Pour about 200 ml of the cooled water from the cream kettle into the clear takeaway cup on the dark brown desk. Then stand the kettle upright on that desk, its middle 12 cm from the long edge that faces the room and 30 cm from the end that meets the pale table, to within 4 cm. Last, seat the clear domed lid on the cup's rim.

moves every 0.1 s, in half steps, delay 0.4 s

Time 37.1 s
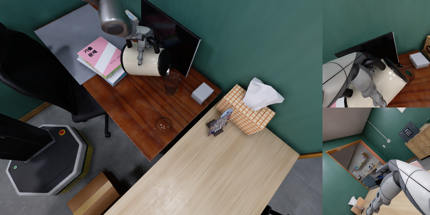C567 R393605149566505575575489435104t509490633i525612635m507613635r489613631e272656146 L491633368512598485450493414039t509510633i522453571m504457567r489459563e399534336

L505490498509498510500
L503490497508498512500
L503488497508498512500
L501488498507500509500
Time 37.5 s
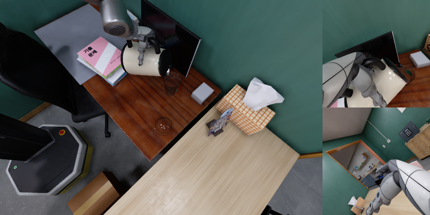C567 R393605149566505575575489435104t509490633i525612635m507613635r489613631e272656146 L492633368509599487451493413039t509510633i522453571m504457567r489459563e400535335

L501486496507500509500e512514503
L501486498507500509500e510516508
L501486498505500509500e511516504
L499486497505500509500e512514498
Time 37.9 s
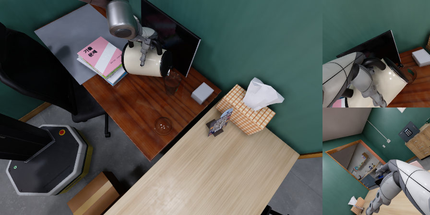C567 R393605149566505575575489435104t509490633i525612635m507613635r489613631e272656146 L494634368504600491452494412039t509510633i522453570m504457568r489459563e404537332

L499484497505500509500e512514498
L499486497507500509500
L501488498507500509500
L501486498505500509500e511516504
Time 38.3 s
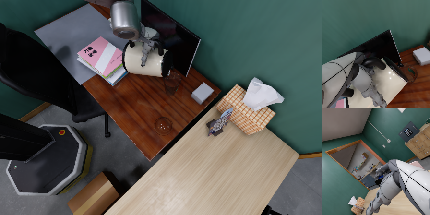C567 R393605149566505575575489435104t509490633i525612635m507613635r489613631e272656146 L495633367500600493452494412039t509510633i522453570m504457568r489459563e405539334

L499486497505500510500e509518510
L498486499e510514502
L498486499505500509500e512514492
Le510510491
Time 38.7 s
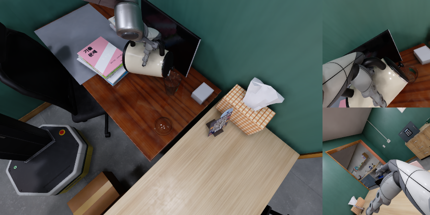C567 R393605149566505575575489435104t509490633i525612635m507613635r489613631e272656146 L496633367496600495453494412039t509510633i522453570m504457568r489459563e406541334

L496488499
hold
L494488500
hold
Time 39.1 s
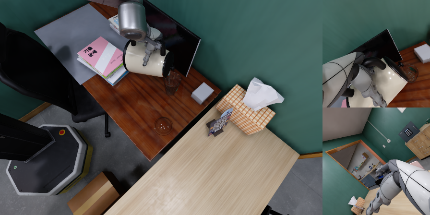C567 R393605149566505575575489435104t509490633i525612635m507613635r489613631e272656146 L496632367492600496453493412039t509510633i522453570m504457568r489459563e407543336

hold
hold
hold
hold
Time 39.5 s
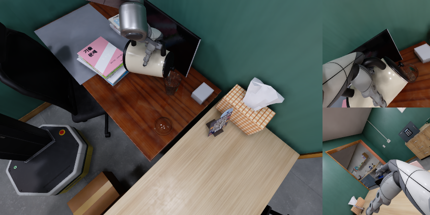C567 R393605149566505575575489435104t509490633i525612635m507613635r489613631e272656146 L496632366492600496453493412039t509510633i522453570m504457568r489459563e408544335

hold
hold
hold
hold
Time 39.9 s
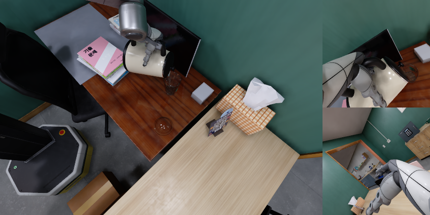C567 R393605149566505575575489435104t509490633i525612635m507613635r489613631e272656146 L496632366492600496453493412039t509510633i522453570m504457568r489459563e407544335

hold
hold
L492488499
hold
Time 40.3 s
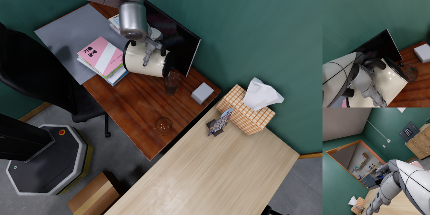C567 R393605149566505575575489435104t509490633i525612635m507613635r489613631e272656146 L496632366492600496453493412039t509510633i522453570m504457568r489459563e407544335

hold
hold
hold
hold
